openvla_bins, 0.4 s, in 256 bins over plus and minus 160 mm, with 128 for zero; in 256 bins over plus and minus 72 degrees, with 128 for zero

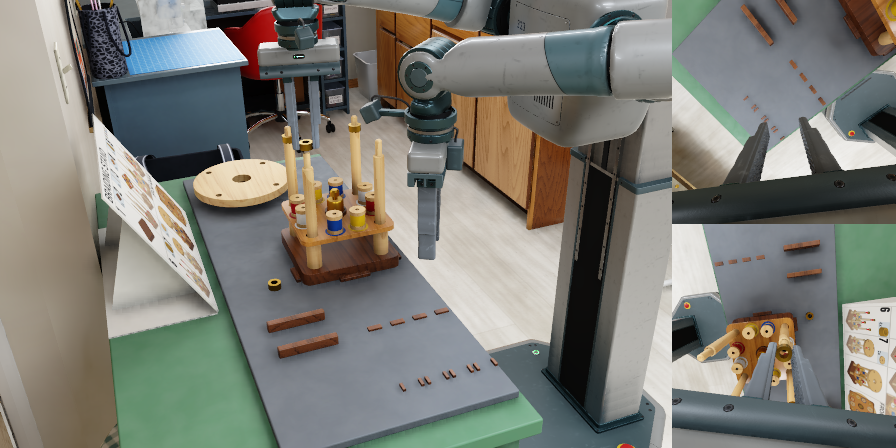R -52 -142 1228, 5 88 48, -100 7 -1, 22. L 137 26 1059, 5 88 48, 22 -48 85, 45. Base. Camera 749, -5 -88 -48

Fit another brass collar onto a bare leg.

128 132 129 128 128 128 33 128 128 128 128 128 128 89 128 128 128
